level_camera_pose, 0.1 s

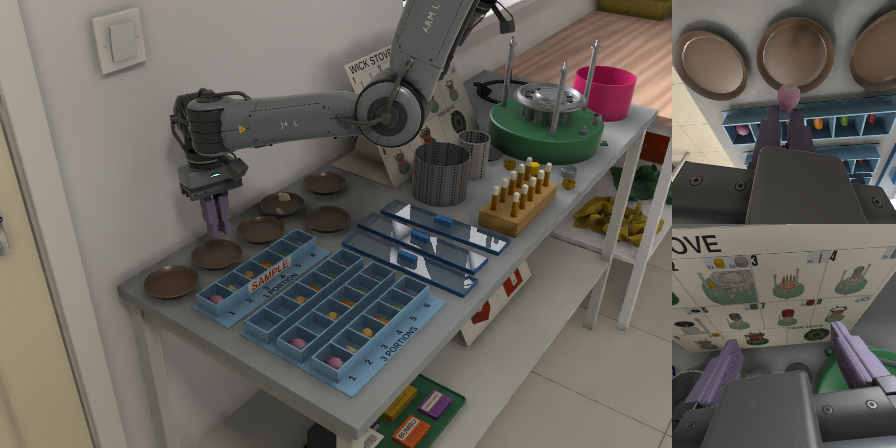R 253 483 1504, -34 87 35, 53 -12 84, 94. L -208 650 1014, 8 99 -11, 83 0 56, 12. Base. Camera 739, 0 53 84, 100 0 0
R563621626466587535553488584094 L448662504508599489583500556012 B500500500

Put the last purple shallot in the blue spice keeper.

L451662496503598483599500517010
